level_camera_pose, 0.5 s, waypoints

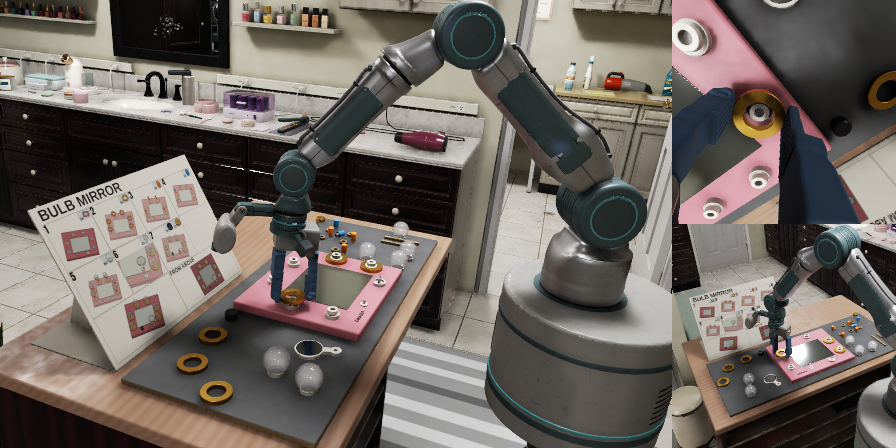R -78 544 990, -9 100 -2, -97 -9 -23, 50. Base. Camera 609, 2 37 93, 100 -6 0
R480636498491600498403491477050 B500500500

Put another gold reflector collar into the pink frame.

R480640498491600498403491477044
